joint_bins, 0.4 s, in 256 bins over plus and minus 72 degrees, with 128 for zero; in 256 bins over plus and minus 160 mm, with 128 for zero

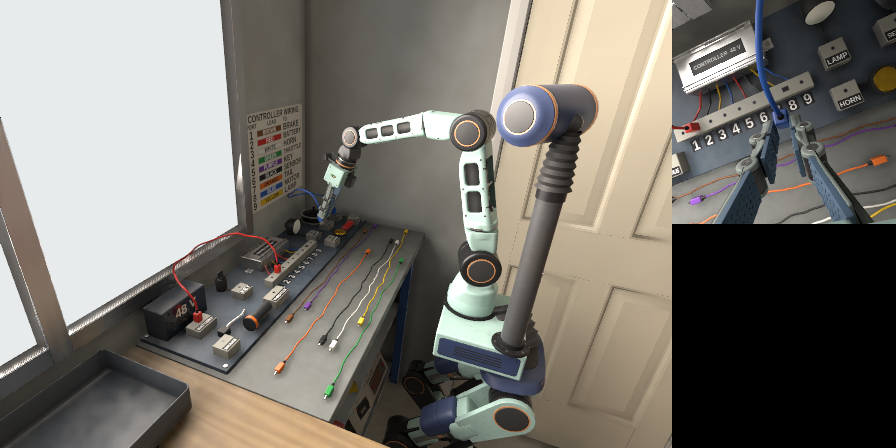R joints -11 7 -24 100 9 54 -8, 538 -83 192, 35 0 -94, -14 -99 -5, 16. Torso joints 230. Base. Camera 47 1017 678, 35 -85 -40, -92 -39 3

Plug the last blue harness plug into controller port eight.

138 134 135 149 157 84 85 1 128 128 128 128
